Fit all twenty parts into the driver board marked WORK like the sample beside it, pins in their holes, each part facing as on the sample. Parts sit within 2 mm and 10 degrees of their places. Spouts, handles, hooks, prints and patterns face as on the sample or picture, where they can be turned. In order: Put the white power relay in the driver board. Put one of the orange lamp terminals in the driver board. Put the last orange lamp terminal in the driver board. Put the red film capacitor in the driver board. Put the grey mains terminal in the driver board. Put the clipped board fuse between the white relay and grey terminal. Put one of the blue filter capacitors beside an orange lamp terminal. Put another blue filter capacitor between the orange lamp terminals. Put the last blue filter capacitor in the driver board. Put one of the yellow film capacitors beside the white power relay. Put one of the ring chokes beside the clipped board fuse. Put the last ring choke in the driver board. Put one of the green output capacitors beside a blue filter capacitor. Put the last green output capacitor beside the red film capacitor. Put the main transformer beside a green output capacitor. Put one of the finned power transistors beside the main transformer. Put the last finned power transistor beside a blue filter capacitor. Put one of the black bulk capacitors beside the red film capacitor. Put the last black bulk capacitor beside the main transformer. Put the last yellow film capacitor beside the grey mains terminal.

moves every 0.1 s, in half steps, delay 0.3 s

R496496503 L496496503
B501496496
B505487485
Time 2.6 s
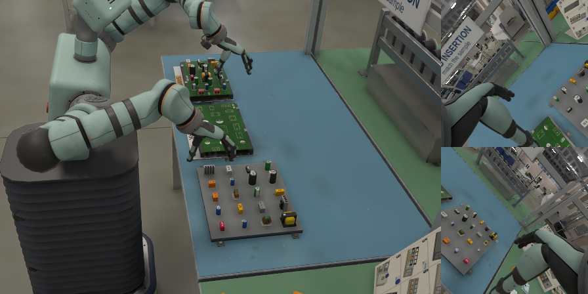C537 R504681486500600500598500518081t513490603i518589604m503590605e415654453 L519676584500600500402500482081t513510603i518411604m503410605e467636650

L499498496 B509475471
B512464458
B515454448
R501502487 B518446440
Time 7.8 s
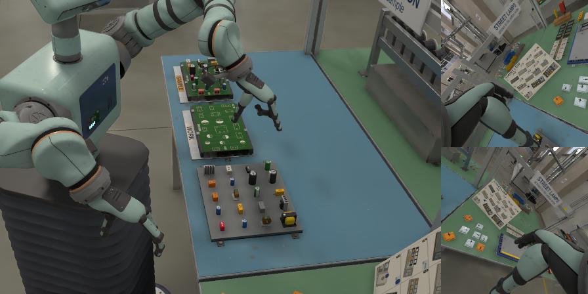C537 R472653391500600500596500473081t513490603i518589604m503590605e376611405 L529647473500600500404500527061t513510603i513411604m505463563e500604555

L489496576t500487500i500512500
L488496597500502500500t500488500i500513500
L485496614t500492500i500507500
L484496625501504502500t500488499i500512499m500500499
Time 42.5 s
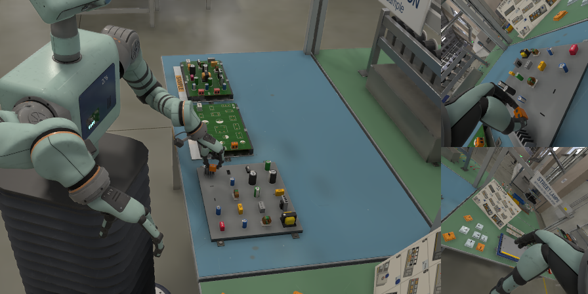C537 R472653391500600500596500473081t513490603i518589604m503590605e376611404 L507740551500600501402500518009t512476604i513445605m506463556e451712621

L502494536498582501500
L503494538498582501500e547384522
L504496539500580500500e540414507
L507498540500578500500e530454497
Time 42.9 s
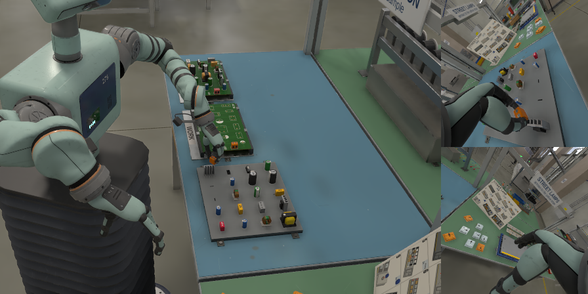C537 R472652392500600500596500473081t513490603i518589604m503590605e376611404 L506739558500600500425500567009t512476604i513445605m506462555e459684641

L506496538498580501500
L502496536498582501500
L501498534498582501500
L501500534500582500500
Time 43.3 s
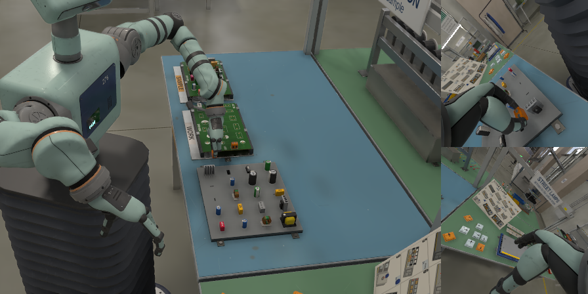C537 R472653391500600500596500473081t513490603i518589604m503590605e376612404 L507739567500600501484499599009t512476604i513445605m506462555e467666644

L501502534501580502500
L502502536501580502500
L502502536503582500500
L499506536503582500500
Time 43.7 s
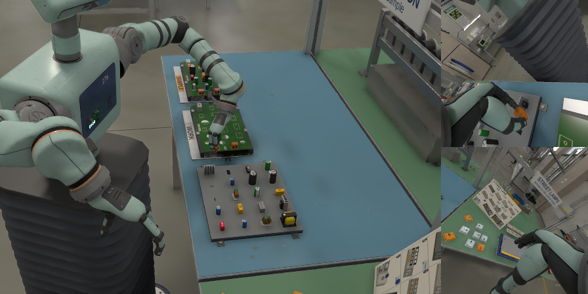C537 R472652391500600500596500473081t513490603i518589604m503590605e376611404 L508739574500600499545500589009t512476604i513445605m506462555e472669641

L500512540502576499500
L501518542502566499500
L501522532503540500500
L500522520503516500500
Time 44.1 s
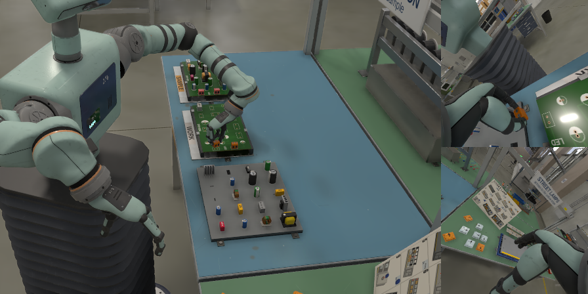C537 R472652391500600500596500473081t513490603i518589604m503590605e376611404 L508740582500600499588501547009t512476604i513445605m506462555e480672636

L499512508
L498504504t502493499
hold
hold
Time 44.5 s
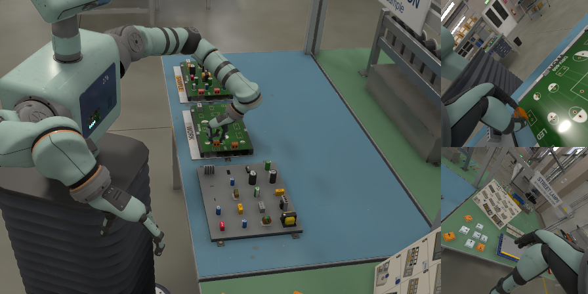C537 R472652391500600500596500473081t513490603i518589604m503590605e376611405 L509744588499600499598501517009t512476604i513445605m506462555e482675633

L498504501500496500500
L500510503
L500508503
L498504501502498499500
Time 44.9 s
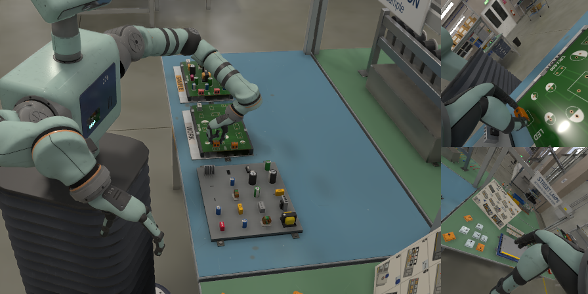C537 R472652391500600500596500473081t513490603i518589604m503590605e376611404 L509745589500600500599500516009t513476605i513445605m506462555e482675633

hold
L497502500500500500500
hold
L498504501
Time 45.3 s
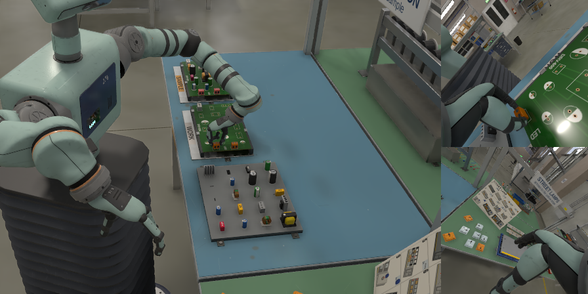C537 R472652391500600500596500473081t513490603i518589604m503590605e376611404 L509747589500600500598500519009t514476605i513445605m506462555e482676633

L500506503t500493498
L500506503
hold
hold
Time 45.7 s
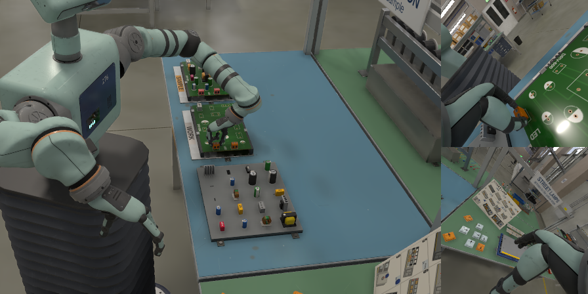C537 R472653391500600500596500473081t513490603i518589604m503590605e376611404 L509748589500600500598500519009t514476605i513445605m506462555e482677633

Lt500495499i501505499
Lt500498500i500502500
Lt500501500i500499500
Lt500501500i500499500
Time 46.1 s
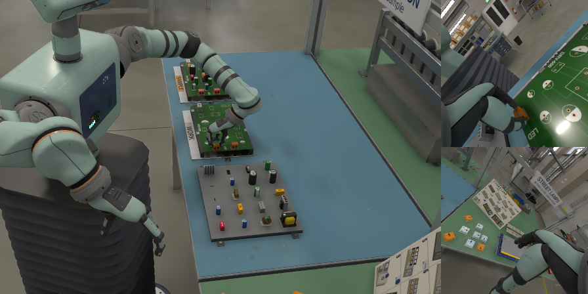C537 R472653391500600500596500473081t513490603i518589604m503590605e376611404 L509749589499600500598500519009t513476605i513445605m506462555e482677632

Lt500502500i500498500
Lt500502500i500498500
Lt500504500i500496500
Lt500504500i500497500m500501502
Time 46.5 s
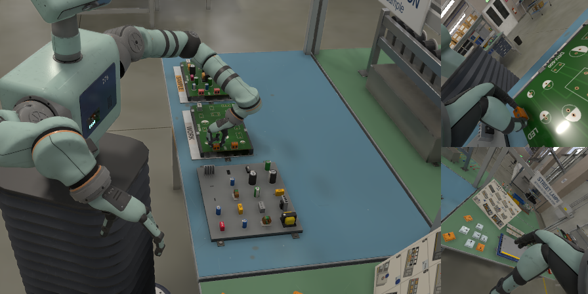C537 R472653391500600500596500473081t513490603i518589604m503590605e376611404 L509749589500600500598500519012t513477605i513444605m506462555e482677632

Lm500501504
Lm500501506
hold
Lm500500503
L497494500
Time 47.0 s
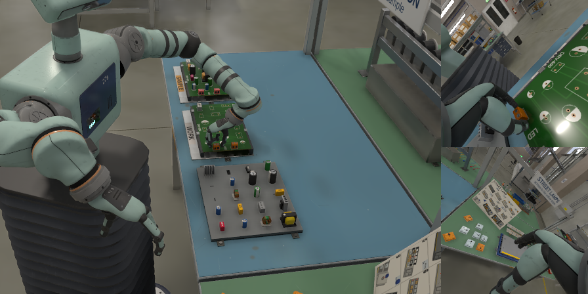C537 R472652391500600500596500473081t513490603i518589604m503590605e376611404 L509749589500600500598500519017t513481605i513440605m506463556e482677632

L497482500m499500501
L499468496
L501466474500496500500
L502472446500488500500t500501500i500498500m500500501
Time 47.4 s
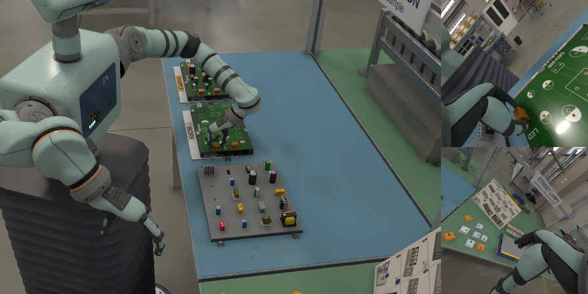C537 R472652391500600500596500473081t513490603i518589604m503590605e376611404 L509749589500600500598500519018t513482605i513440605m506464561e482677632

L503482418500468500500
L504490399500450500500i500499500
L504494389500438500500
L505496384499432498500
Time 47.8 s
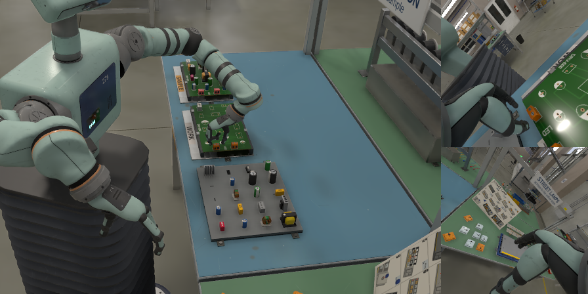C537 R472652391500600500596500473081t513490603i518589604m503590605e376611404 L509743583500600500597500523018t513482605i513440605m505464562e484675632

L504496382497432500500
L504498382497432500500
L507498382499432498500
L507498382499432498500
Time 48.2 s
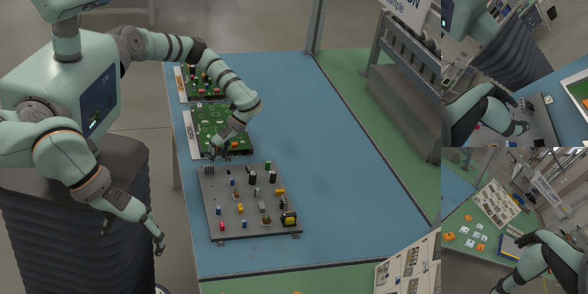C537 R472652391500600500596500473081t513490603i518589604m503590605e376611405 L511742559500600502579499562019t513482605i513438605m505464563e488681626

L504498382498430497500e513542450
L504498382498432497500e511546442
L506500388496436498500e510546430
L505504396496442498500e505546424
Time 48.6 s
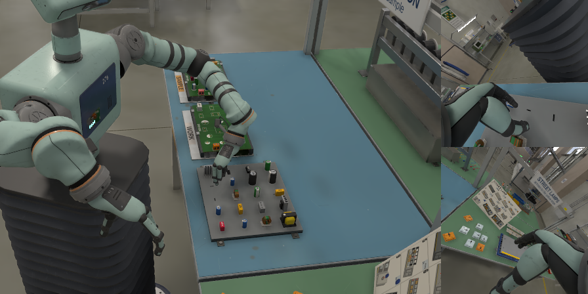C537 R472652391500600500596500473081t513490603i518589604m503590605e376611405 L512742533499600502538499592019t513482605i513438605m505464563e491688617

L502512416499460498500e502540429
L500520437499480498500
L501522464499492498500
L500520487
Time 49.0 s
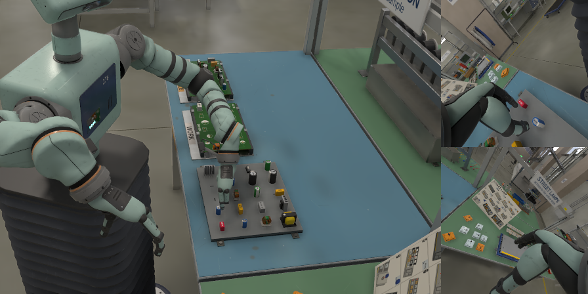C537 R472652391500600500596500473081t513490603i518589604m503590605e376611405 L514742511499600501497499600019t513483605i513438605m505464563e494698602

L499510498499498498500
L498502501
hold
hold
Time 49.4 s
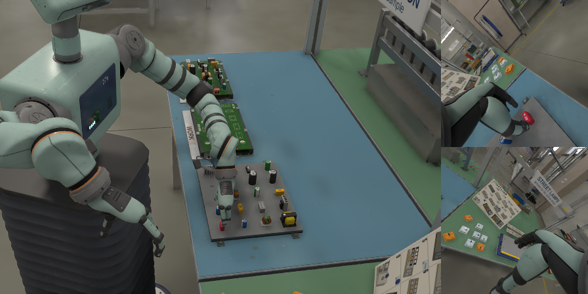C537 R472653391500600500596500473081t513490603i518589604m503590605e376611405 L514747499499600501483499598019t513483605i513438605m505464563e493702593

L501504502
L501512502
L500516503
L498516501
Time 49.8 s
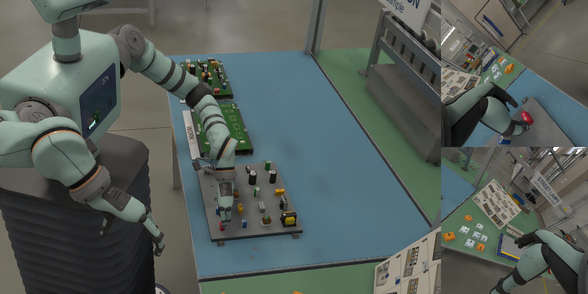C537 R472652391500600500596500473081t513490603i518589604m503590605e376611405 L514748499499600500482500598019t513483605i513438605m505464563e493703593

L498512501
L500508503t500495500i500503500
Lt500493500i500505500
Li500505500
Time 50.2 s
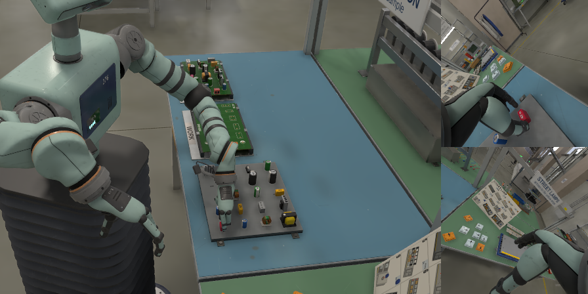C537 R472653391500600500596500473081t513490603i518589604m503590605e376611405 L514752499500600500482500598019t513483605i513438605m505464563e492704592

L498498501t500494500i500506500
Lt500497500i500506500
Lt500500499i500506500
Lt500495499i500503499
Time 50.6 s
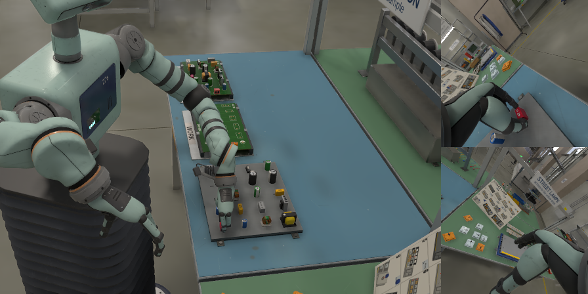C537 R472653391500600500596500473081t513490603i518589604m503590605e376611405 L514753499499600500482500598012t513477605i513442606m505464563e491705592

Lt501491498i501506498m500500498
L498494504t501490498m500500497
L498480504i501506498
L498464504i501507498m500500497
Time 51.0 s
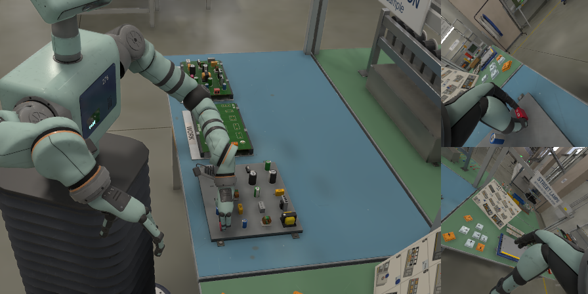C537 R472653391500600500596500473081t513490603i518589604m503590605e376611405 L514753499500600500482500598010t513477605i513446606m505464563e491705592

L496448518m500500497
L494438539
L491448574
L486466605m500500498
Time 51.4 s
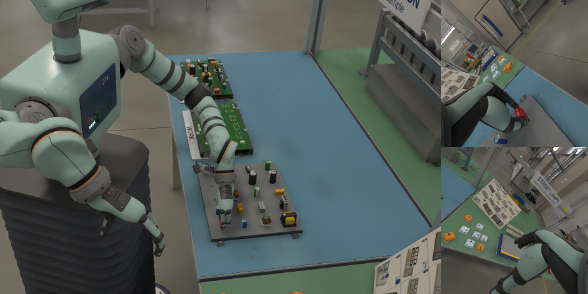C537 R472653391500600500596500473081t513490603i518589604m503590605e376611405 L514750499500600500482500598009t513475605i513445605m505464560e492703593

L483484620
L482494626e448460607
L481498627
L482498626
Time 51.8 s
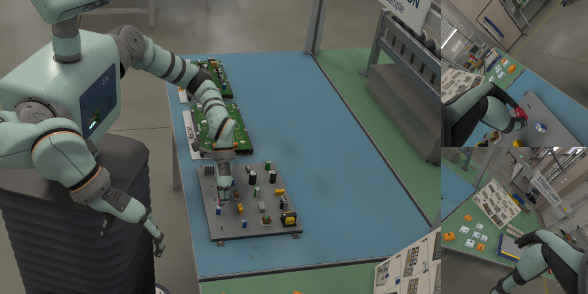C537 R472653391500600500596500473081t513490603i518589604m503590605e376611405 L512739514500600500482500598009t513475605i513445605m505464557e492696608

L484498625
L482500626
L482500626
L483498623500502500500
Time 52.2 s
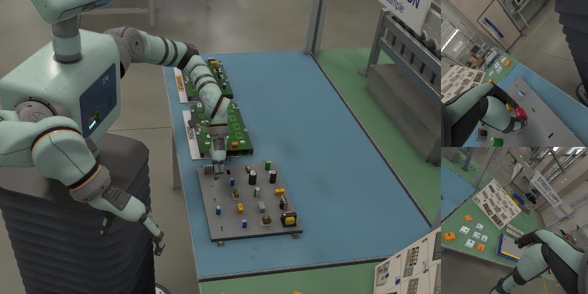C537 R472652391500600500596500473081t513490603i518589604m503590605e376612405 L509738541500600500482500598009t513475605i513445605m505464556e479685631

L483498623e444408535
Re501496502 L484498625e450414523
L481498624e457420512
L481500622e460440507
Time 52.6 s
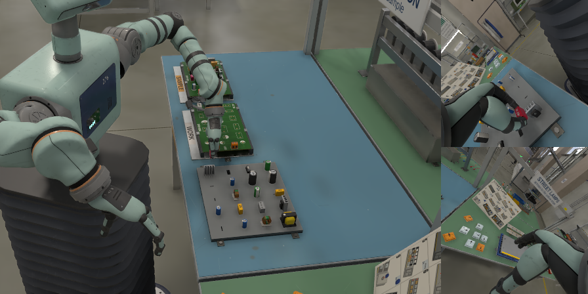C537 R472652391500600500596500473081t513490603i518589604m503590605e376612404 L505738565500600499482501598009t513475605i513445605m505464556e465663645

L485502616e444484512
L485508609e428526517
L484516592e440540513
L486524568503500500500e456548508
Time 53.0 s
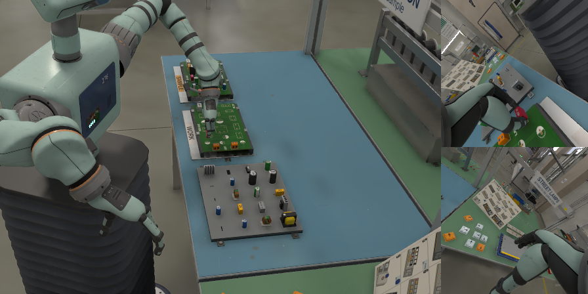C537 R472652391500600500596500473081t513490603i518589604m503590605e376611405 L501738596500600499483501598009t513475605i513445605m505464556e455647649

L492526539e475540504
L496520515e492526499
L500510503
hold
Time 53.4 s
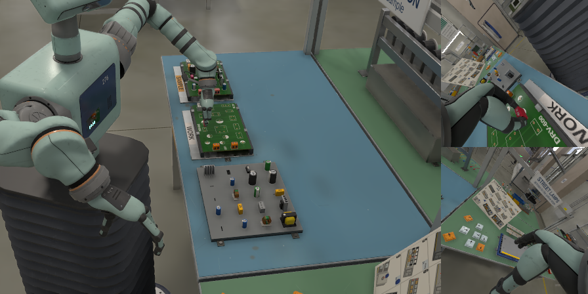C537 R472652392500600500596500473081t513490603i518589604m503590605e376611405 L499742615500600499483501599009t513475605i513445605m505464556e442654652

L499498498
hold
L497500500
L497504502497498500500
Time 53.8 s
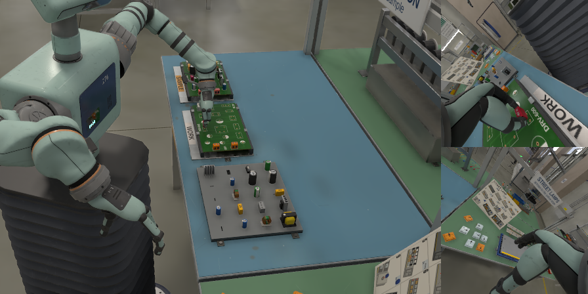C537 R472652391500600500596500473081t513490603i518589604m503590605e376611405 L499745618500600500483500599009t513475605i513445605m505464556e441658652

L498508504494498499500
L500508503
L500504500
L502500499
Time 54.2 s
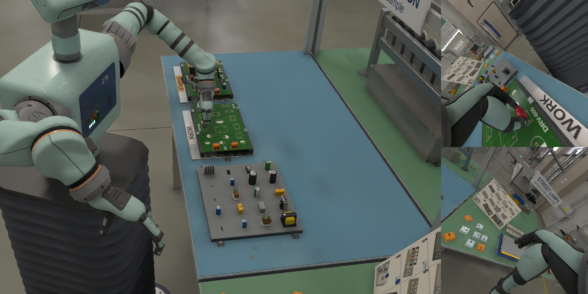C537 R472652391500600500596500473081t513490603i518589604m503590605e376611405 L498746618500600499482501598009t513475605i513445605m505464556e440659652

L502500499
L499502498
L497504500
L498504501
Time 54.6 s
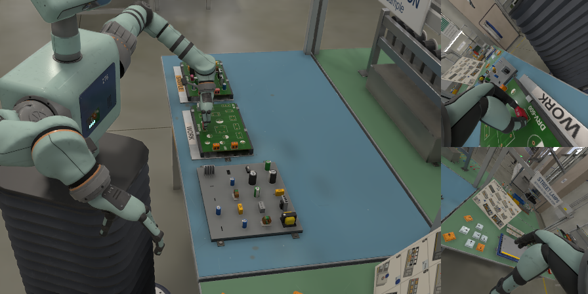C537 R472652392500600500596500473081t513490603i518589604m503590605e376611405 L498747618500600498482502598009t513475605i513445605m505464556e440661652

L498504501
hold
L500502500
hold
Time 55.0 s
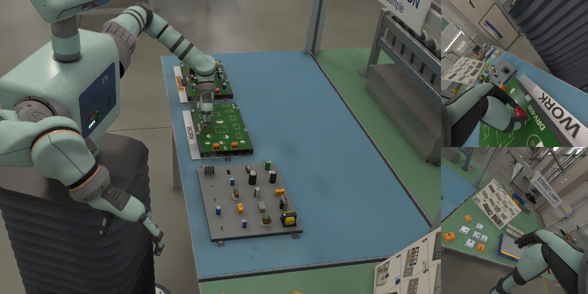C537 R472652391500600500596500473081t513490603i518589604m503590605e376611405 L498748618500600498482502598008t513475605i513445605m505464556e440662652

hold
L500496500
L498494501
L500494500499500498500
